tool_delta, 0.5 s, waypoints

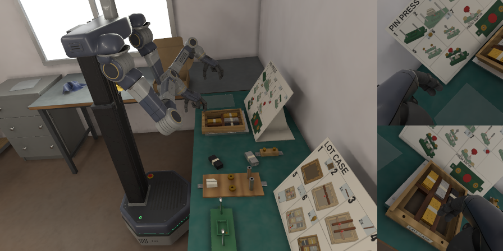R -41 672 1133, 0 100 0, 100 0 -4, 84, tips 15 -3 124, 24 97 126, 6 96 125, -10 40 66, -22 40 59. L 80 602 1380, 4 100 -2, -95 5 30, 83, tips 15 2 124, 24 -96 126, 6 -96 125, -10 -40 66, -22 -39 60. Base. Camera 782, -7 56 82, 99 12 0

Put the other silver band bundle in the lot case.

R439548499499500527508t500496500i500504500m500505500r500500500l500500500 L500501499500500500499t500499500m500500500r500500500l500500500
